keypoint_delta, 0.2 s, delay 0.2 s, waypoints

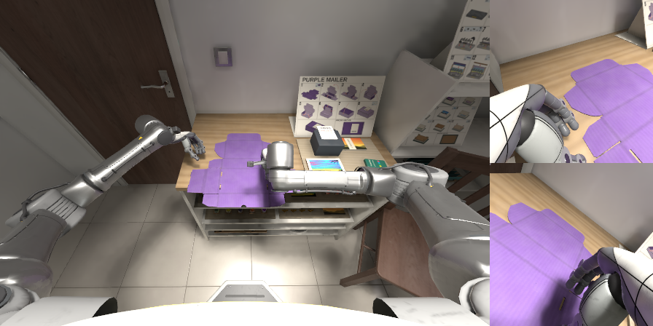R 86 586 448, 0 100 -2, 0 2 100, 52, tips 13 17 134, 25 85 135, 7 85 135, -11 86 131. L -204 579 536, 43 86 -26, -20 -19 -96, 35, tips 14 -26 134, 25 -77 135, 6 -77 135, -11 -78 131. Base. Head 0 50. Camera 1472, 0 77 64, 100 0 0

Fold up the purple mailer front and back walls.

R427500476500500494500500506t500497500i500503500m500502500r500503500 L479517530546462494552456471t500494499i500503500m500503499r500503500 B499501500 E501500
